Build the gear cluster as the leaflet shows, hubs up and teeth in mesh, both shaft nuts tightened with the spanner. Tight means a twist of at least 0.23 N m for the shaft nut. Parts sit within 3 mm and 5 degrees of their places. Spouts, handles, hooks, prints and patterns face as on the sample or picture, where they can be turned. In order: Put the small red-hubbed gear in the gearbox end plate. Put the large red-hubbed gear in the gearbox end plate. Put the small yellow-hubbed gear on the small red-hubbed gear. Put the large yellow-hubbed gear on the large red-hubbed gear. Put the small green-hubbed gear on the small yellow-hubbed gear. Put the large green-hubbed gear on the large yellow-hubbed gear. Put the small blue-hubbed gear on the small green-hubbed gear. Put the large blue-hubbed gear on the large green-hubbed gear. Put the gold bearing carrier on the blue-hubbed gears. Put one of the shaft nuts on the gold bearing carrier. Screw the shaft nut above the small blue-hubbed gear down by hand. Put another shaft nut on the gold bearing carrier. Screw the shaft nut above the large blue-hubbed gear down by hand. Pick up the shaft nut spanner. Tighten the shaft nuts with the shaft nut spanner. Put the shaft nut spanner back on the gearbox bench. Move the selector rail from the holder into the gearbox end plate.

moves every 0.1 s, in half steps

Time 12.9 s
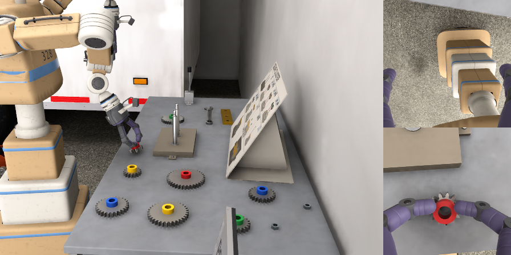C521 R455634554552585491482500402014t500482629i500513628e433537526 L421580653500600500512500401126t500575646i500426647e393498700

R516420515500504500500t500506498i500493497
R531412526500506500500t500506498i500494498
R542414537500506500500t500501502i500500504
R533442529t500501503i500500505
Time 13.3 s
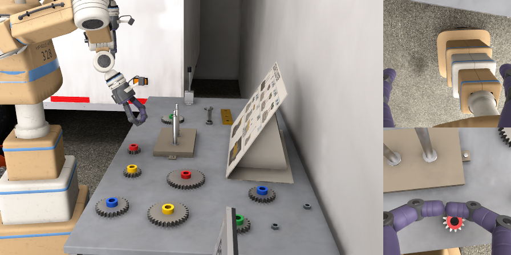C521 R461618559552585489479500402000t500489627i500505627e430525527 L421580653500600500512500401126t500575646i500426647e393498700

R515474514t500502503i500500504
Rt500504501i500497501
Rt500505500
Rt500489501i500515500
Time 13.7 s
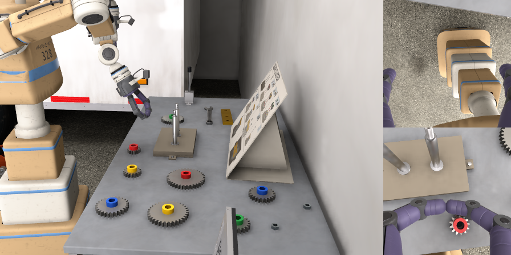C521 R463615561552585489478500402000t500491630i500505631e429523527 L421580653500600500512500401126t500575646i500426647e393498700

Rt500479501i500523500
Rt500480501i500521500
Ri500513500
hold
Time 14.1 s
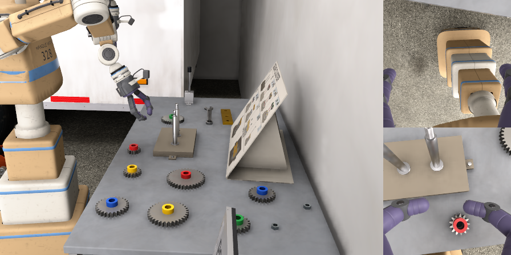C521 R463615561552585489478500402040t500470632i500527631e429523527 L421580654500600500512500401126t500575646i500426647e393498700

R497496500
hold
Rt500501499
R494504497
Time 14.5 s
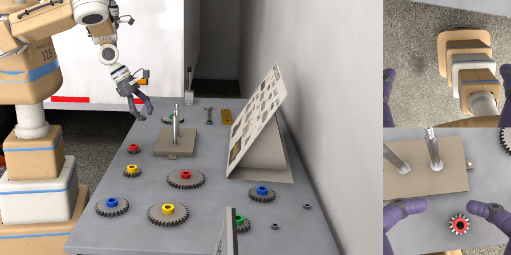C521 R463614561552585489478500402043t500470631i500530631e429523527 L421580654500600500512500401126t500575646i500426647e393498700

R486516492
R475534482500498500500
R468550476500496500500
R465560476500494500500
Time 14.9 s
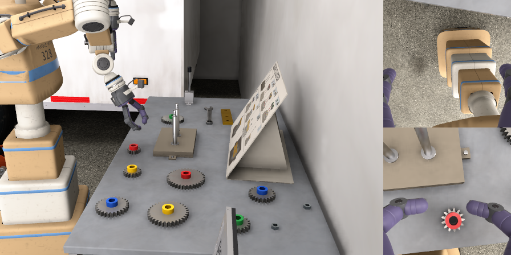C521 R458623557552585490480500402043t500470631i500530631e431528526 L421580654500600500512500401126t500575646i500426647e393498700

R470564480
R477556487500496500500
R487542493
R496524499
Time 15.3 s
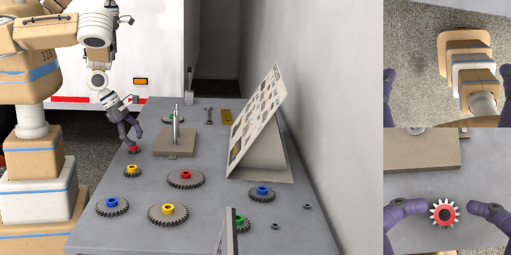C521 R455634554552585491482500402043t500470631i500530631e433538525 L421580653500600500512500401126t500575646i500426647e393498700

hold
hold
R497496500
hold
R492502503499500499500
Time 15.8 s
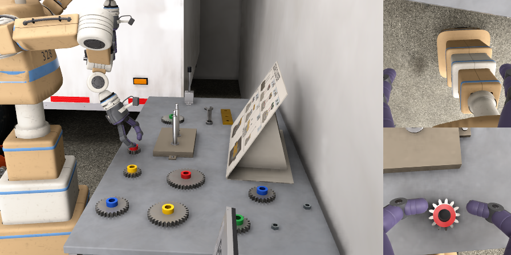C521 R455635554552585491482500402043t500470631i500530631e433539525 L421580653500600500512500401126t500575646i500426647e393498700

R483508506
R480514506
R487518505
R493516502
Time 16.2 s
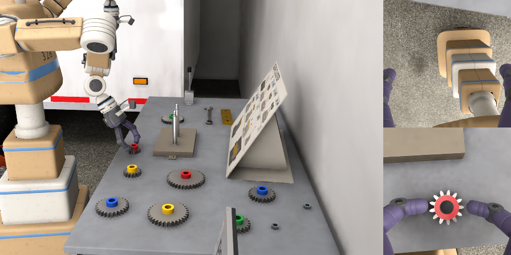C521 R452638555552585490483500402043t500470631i500530631e434542529 L421580654500600500512500401126t500575646i500426647e393498700

hold
hold
hold
Rt500506500i500495500
hold
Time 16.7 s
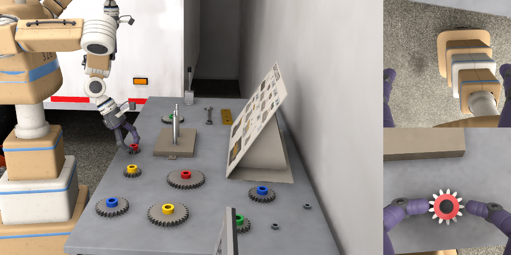C521 R452639555552585490483500402037t500473631i500527631e434543529 L421580654500600500512500401126t500575646i500426647e393498700

Ri500495500
Rt500503500i500495500
Ri500495500
Rt500497500i500495500
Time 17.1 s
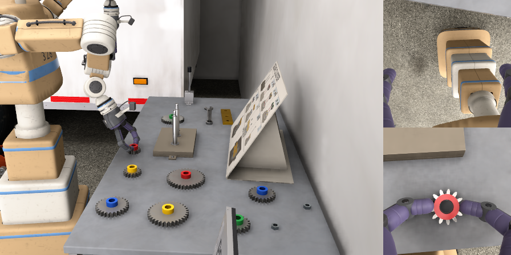C521 R452639555552585490482500402028t500477631i500522631e434543529 L421580654500600500512500401126t500575646i500426647e393498700

Ri500495500
Rt500500499i500499499
Rt500507497i500492496
Rt500514494i500484491
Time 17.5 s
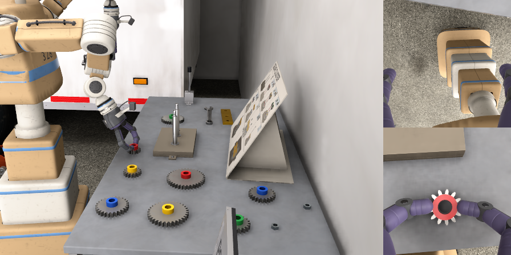C521 R452639555552585490482500402024t500477629i500518630e434543529 L421580654500600500512500401126t500575646i500426647e393498700

Rt500515493i500479488
hold
Rt500514494i500479488
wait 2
R497486500
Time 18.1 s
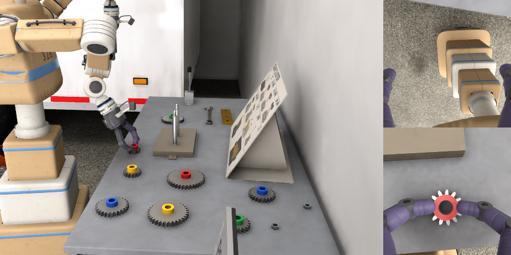C521 R452639555552585490482500402023t500479630i500518630e434543529 L421580654500600500512500401126t500575646i500426647e393498700

R499472501
R500452503500502500500e494454500
R504432507500504500500
R517418516500504500500e485422505
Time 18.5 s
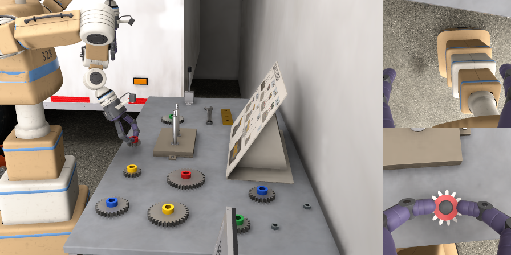C521 R453630556552585490481500402023t500479630i500518630e433535529 L421580653500600500512500401126t500575646i500426647e393498700

R533412526500506500500e479418508
R546414535500506500500e478428512
R557420542500506500500e481446515
R562430545500506500500
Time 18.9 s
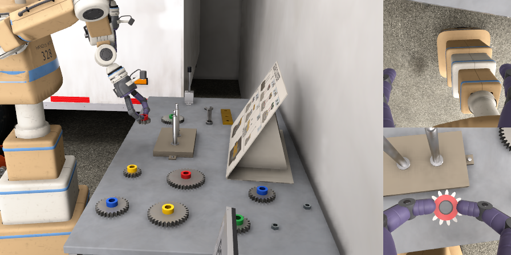C521 R462613562552585488477500403023t500479630i500518630e429519532 L421580654500600500512500401126t500575646i500426647e393498700

R567436546
R571440550501504499500
R571448550501506499500
R568462550500506497500
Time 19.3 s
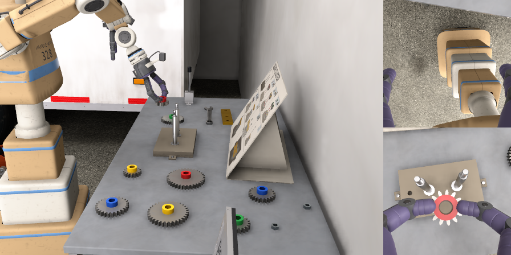C521 R477602572551585486473500404023t500479630i500518630e427516539 L421580654500600500512500401126t500575646i500426647e393498700

R564478546500504497500
R541502530
R517518511501502499500
R503516500
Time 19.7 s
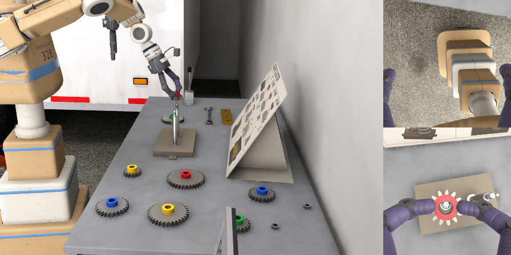C521 R487601580551585485471500404023t500479630i500518630e428519548 L421580654500600500512500401126t500575646i500426647e393498700

hold
hold
hold
hold
hold
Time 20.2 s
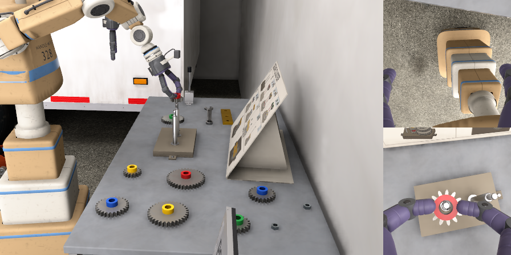C521 R487602579551585485471500404023t500479630i500518630e429520548 L421580654500600500512500401126t500575646i500426647e393498700

R497500497
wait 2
R496496499
hold
R499498499
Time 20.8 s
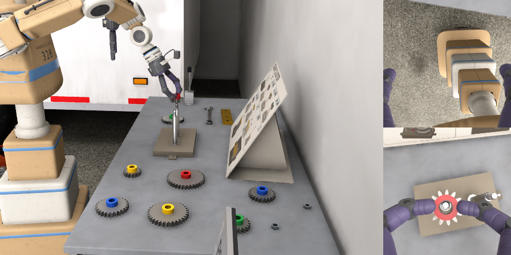C521 R487603579551585485471500404023t500479630i500518630e429520547 L421580654500600500512500401126t500575646i500426647e393498700

R499512499499500499500
R499528499498500496500
R499538499
R499546499
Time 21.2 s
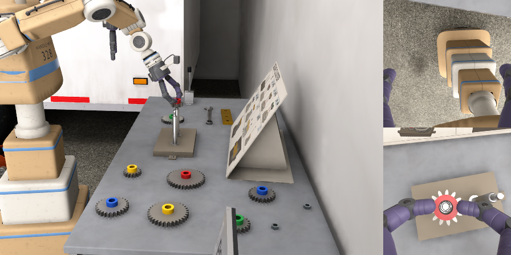C521 R487608579552584484471500404023t500479630i500518630e430523548 L421580654500600500512500401126t500575646i500426647e393498700

R499558499
R497568497
R496574499
R497570497e511560502
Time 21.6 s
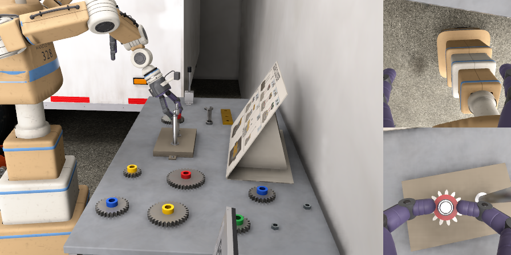C521 R487622579552584484471500404022t500479630i500518630e432533550 L421580654500600500512500401126t500575646i500426647e393498700

R497554497
R497540497
R497526497
R497520497
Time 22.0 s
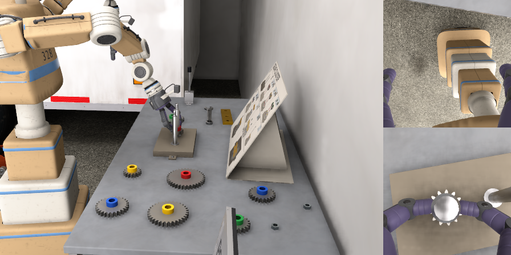C521 R487632579553584484471500404022t500479630i500518630e434541551 L421580654500600500512500401126t500575646i500426647e393498700

R497510497
hold
hold
Rt500507497i500488495
Rt500501500i500499500
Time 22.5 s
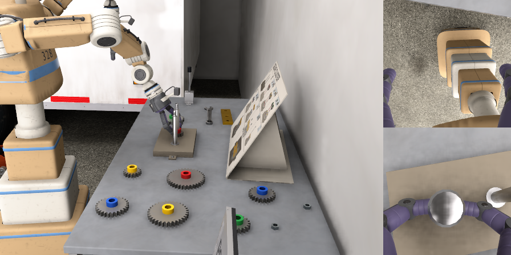C521 R487634579553584484471500404023t500479630i500518630e434542551 L421580654500600500512500401126t500575646i500426647e393498700

R499498499t500498500i500502500
R499498499t500496500i500504500
Rt500491500i500511500
Rt500490501i500511500
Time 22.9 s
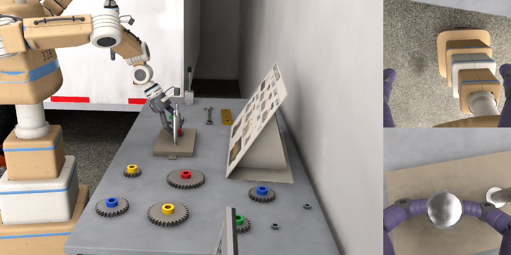C521 R487634579553584484471500404033t500473630i500523630e434542551 L421580654500600500512500401126t500575646i500426647e393498700

Rt500496500i500507500
hold
Rt500502499
hold
R497486500
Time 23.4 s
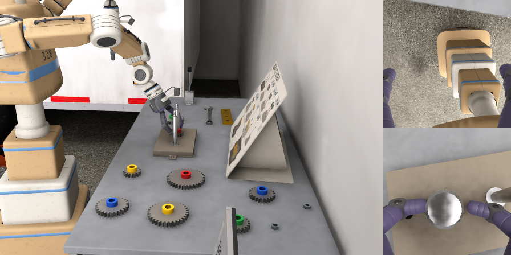C521 R487634579553584484471500404044t500469630i500530631e434542551 L421580654500600500512500401126t500575646i500426647e393498700

R497468500
R499446499
R496424499
R496412499
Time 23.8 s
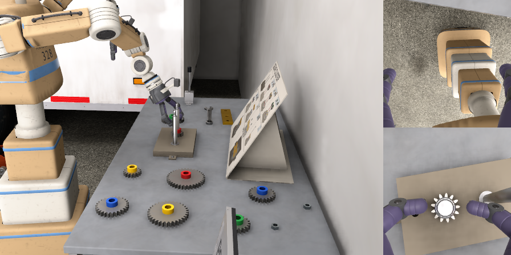C521 R487624579553584485471501404043t500470630i500530631e433535549 L421580654500600500512500401126t500575646i500426647e393498700

R499410499
R501412487500504500500
R502414466500512500500
R504434440500516500500
